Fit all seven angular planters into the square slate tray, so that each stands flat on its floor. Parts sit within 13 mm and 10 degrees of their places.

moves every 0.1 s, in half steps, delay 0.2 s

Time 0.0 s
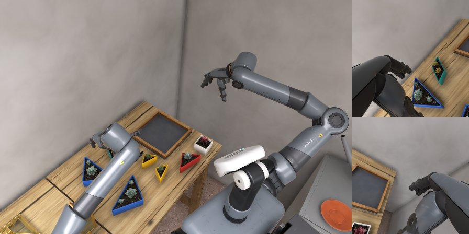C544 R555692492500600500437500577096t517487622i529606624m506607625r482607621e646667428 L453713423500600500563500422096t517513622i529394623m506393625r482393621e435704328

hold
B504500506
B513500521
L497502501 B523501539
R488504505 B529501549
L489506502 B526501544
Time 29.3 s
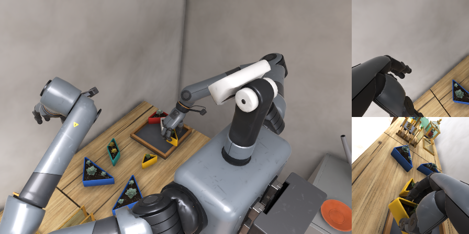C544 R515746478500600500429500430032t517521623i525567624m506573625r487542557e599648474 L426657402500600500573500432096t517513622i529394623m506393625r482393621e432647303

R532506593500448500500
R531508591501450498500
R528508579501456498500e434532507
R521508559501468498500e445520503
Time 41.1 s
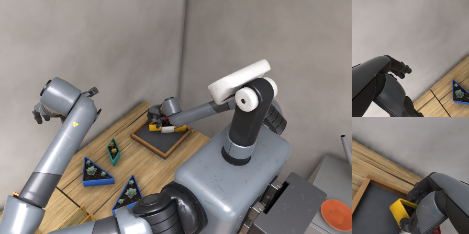C544 R491758502500600502440498580030t516522623i525566624m506571625r486543557e590676470 L426657402500600500573500432096t517513622i529394623m506393625r482393621e432647303

R504514501
R504514501
R503512500
R503510500
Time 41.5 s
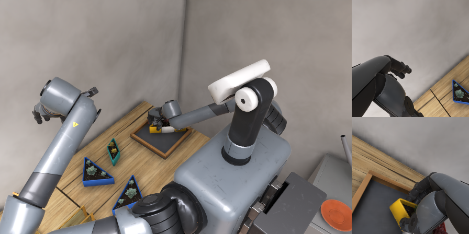C544 R492762502499600502439498580030t517522623i525566624m506572625r486543557e590678469 L426657402500600500573500432096t517513622i529394623m506393625r482393621e433647303

hold
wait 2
Rt500508498i500497499m500494498
R503498500t500499500i500499500m500499500
Ri500501500m500501500
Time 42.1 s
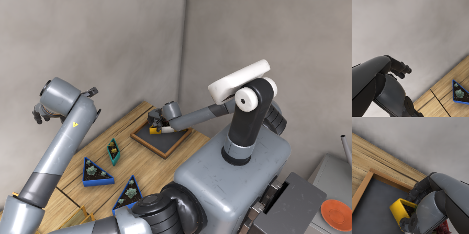C544 R492763502499600502439498580030t516522623i525566624m506572625r486543557e590679468 L426657402500600500573500432096t517513622i529394623m506393625r482393621e433647303

Rt500499500i500502500m500502500
R502496501t500499500i500502500m500502500
R502492501t500497500i500503500m500502500
R500478500t500495500i501508500m500503499r500499504
R498458499t500497500i501506500m500502499r500499505
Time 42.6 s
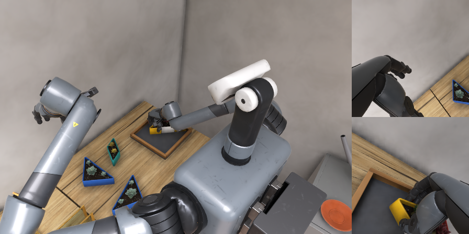C544 R492763502500600502440498580036t517520623i526569624m506575625r486543557e590678469 L426657402500600500573500432096t517513622i529394623m506393625r482393621e433647303

R497428498500492500500t500493500i501509500m500506499r500498506e514452518
R495404494498484499500t500489500i501512500m500510500r500499505
R487394487498472499500t500491500r500499504
R479394481498462499500r500500503
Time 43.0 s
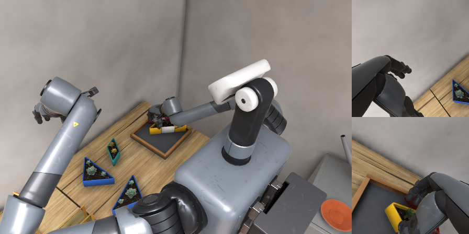C544 R492751502500600502437498577048t517514623i526577624m506579624r487541562e593669472 L426657402500600500573500432096t517513622i529394623m506393625r482393621e432647303

R469402471498456499500r500500502
R455410460498454499500i500501500m500501500
R443426449498454499500r500500501e472456514
R432442441498454499500
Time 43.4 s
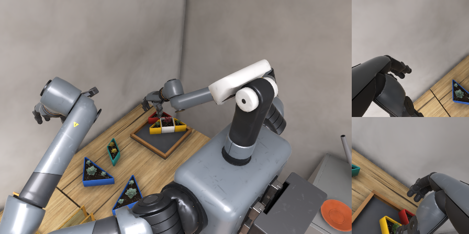C544 R487729497500600501417499556063t517507623i527586624m506586624r487540566e594657475 L426657402500600500573500432096t517513622i529394623m506393625r482393621e432647303

R424460434498452499500
R419476431498452499500
R419490428500452500500
R419500428500450500500
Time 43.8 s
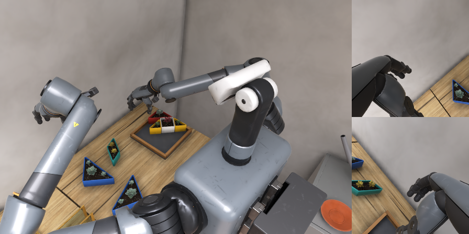C544 R472718484500600501403500524064t517506623i527586624m506587624r487540567e583653477 L426657402500600500573500432096t517513622i529394623m506393625r482393621e433647303

R421506429499452502500
R425510433499454502500e412506490
R440512447500464500500
R458508463500474500500
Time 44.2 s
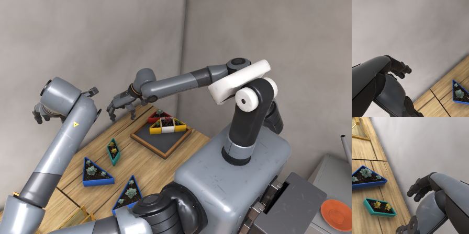C544 R454718468500600500401500489064t517506623i527587624m506587624r487540567e565655476 L426657402500600500573500432096t517513622i529394623m506393625r482393621e432647303

R482506481
R495500496499496502500
hold
hold
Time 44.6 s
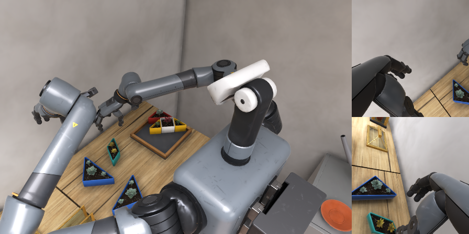C544 R447720461500600500404500473064t517506623i527587624m506587624r487540567e558656474 L426657402500600500573500432096t517513622i529394623m506393625r482393621e433647303

hold
hold
R500504500 L498504499
R501514498e500512500 L500514500e501512498
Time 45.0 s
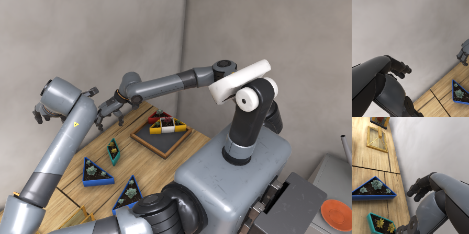C544 R447720462500600500404500473064t517506623i527587624m506587624r487540567e558656475 L426657402500600500573500432096t517513622i529394623m506393625r482393621e432647303

R501528498e500526500 L503528500e501528498
R500542500e500538500 L502542501e501538498
R499548502e500544500 L500548500e501542496
R500550500e500548500 L498550499e501546498
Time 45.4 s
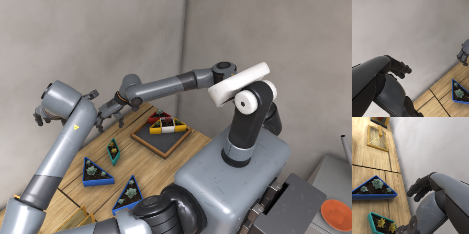C544 R447724461500600500404500473064t517506623i527587624m506587624r487540567e558661474 L426662402500600500573500432096t517513622i529394623m506393625r482393621e433652302

R500548500e500548500 L500548500e501548498
R500546500e500546500 L502546501e500546500
R502544501e500546500 L502544501e500546500
R502540501e502542501 L500540500e500544500
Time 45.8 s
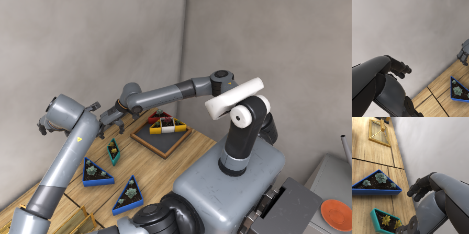C544 R447735461500600500404500473064t517506623i527587624m506587624r487540567e558672474 L426673402500600500573500432096t517513622i529394623m506393625r482393621e433662302

R500544500e500544500 L500542500e500546500
R500542500e500544500 L500542500e500544500
R501538498e500542500 L501538498e500542500
R500528500e502534501 L501528498e499536502
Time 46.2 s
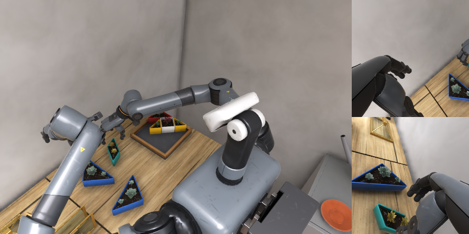C544 R447745461500600500404500473064t517506623i527587624m506587624r487540567e558681474 L426682402500600500573500432096t517513622i529394623m506393625r482393621e433672302

R500516500e502522501 L500516500e499524502
L500506500
hold
hold
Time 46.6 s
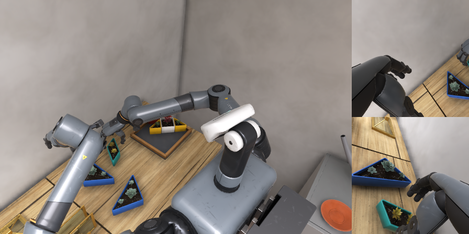C544 R447750462500600500404500473064t517506623i527587624m506587624r487540567e558686475 L426687402500600500573500432096t517513622i529394623m506393625r482393621e433677303

R501502498
L500500500
R500512500
R498526499
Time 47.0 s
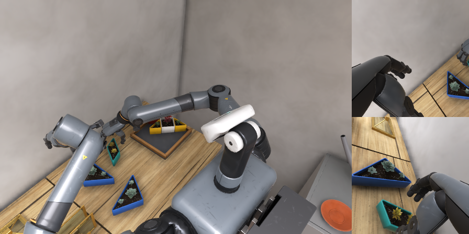C544 R447750461500600500404500473064t517506623i527587624m506587624r487540567e558686475 L426687402500600500573500432096t517513622i529394623m506393625r482393621e433677303

R500540497
R501546498501502498500
R500546500
R499540502t500502500i500499500m500499500
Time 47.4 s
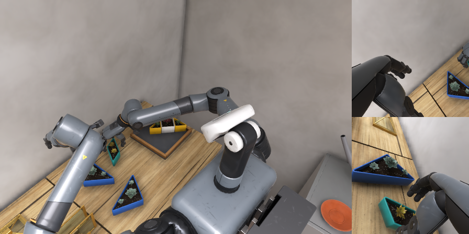C544 R447758461500600500404500473064t517506623i527587624m506587624r487540567e557690474 L426687402500600500573500432096t517513622i529394623m506393625r482393621e433677303

R500532500t500508500i499493500m500494500
R501522498t500513500i499488500m500488500
R502514501t500513500i499488500m500488500
Rt500511500i499488500m500488500
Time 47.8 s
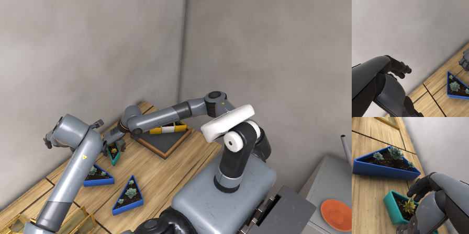C544 R447764461501600500404501473052t517513623i527580625m506582625r487540567e556693472 L426687402500600500573500432096t517513622i529394623m506393625r482393621e433677303

Rt500498500i499495500m500499500
Rt501511498i500496499m500495498r500500499
Rt502524495i499492498m500490496r500500497
Rt503533492i499488497m500486496
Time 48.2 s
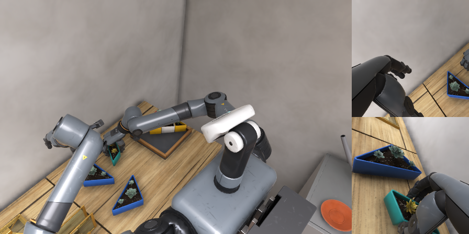C544 R447765461500600500404500473045t516514623i526574625m506578625r487540567e556694472 L426687402500600500573500432096t517513622i529394623m506393625r482393621e433677303

Ri499487497r500500497
Rt504532492i499485497m500483496r500500497
Rr500500497
R500490500r500500497
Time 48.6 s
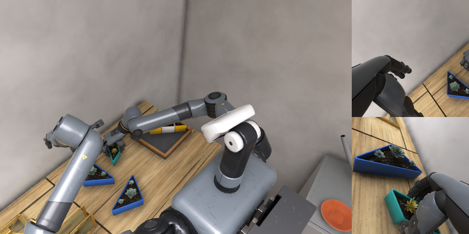C544 R447765461500600500404500473043t516517623i526574624m506578624r487540563e556694472 L426687402500600500573500432096t517513622i529394623m506393625r482393621e433677303

R500472500
R504446508500510500500r500501497
R517424521502524501500e529460517
R532420537502538501500
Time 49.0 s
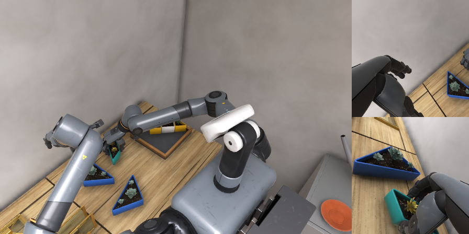C544 R447760462501600500403501476043t516517623i526574625m506577625r487541560e558691473 L426687402500600500573500432096t517513622i529394623m506393625r482393621e433677303

R546436558499548502500r500501498
R557460571499554502500
R562478577500558500500
R562490580500558500500
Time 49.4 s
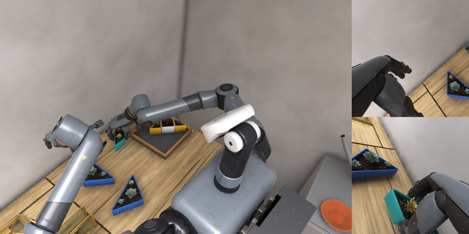C544 R456746473500600500400500509043t517517623i526574625m506577625r487542557e570685477 L426687402500600500573500432096t517513622i529394623m506393625r482393621e433677303

R562498580500558500500
R562504577500558500500
R560510576501556498500
R551510564501546498500e524498498
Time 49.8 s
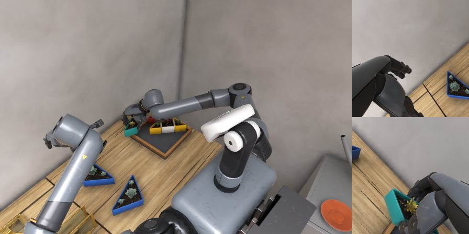C544 R470746491500600500414500550043t517517623i526574625m506577625r486542556e582685477 L426687402500600500573500432096t517513622i529394623m506393625r482393621e433677303

R538508546500534500500e516496499
R521506526500520500500e508500499
R508502509e503500500
R502498501503502500500
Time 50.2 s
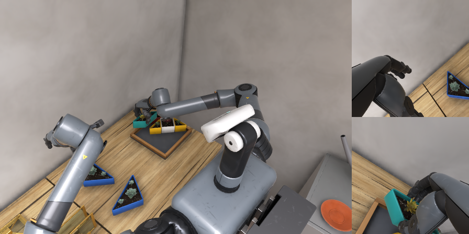C544 R478748501500600500430500571043t517517623i526574625m506577625r486542556e586685477 L426687402500600500573500432096t517513622i529394623m506393625r482393621e433677303

hold
hold
R498500499
R497506498501496496500
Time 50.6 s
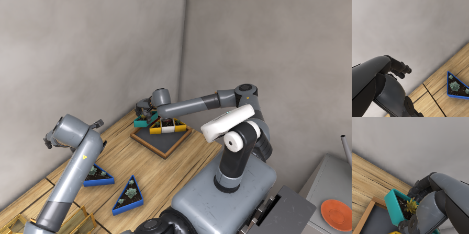C544 R478748502500600501431499572043t517517623i526574625m506577625r486542556e586685477 L426687402500600500573500432096t517513622i529394623m506393625r482393621e433677303

R495516496502494494500
R495522496501494496500
R498526496
R504526498
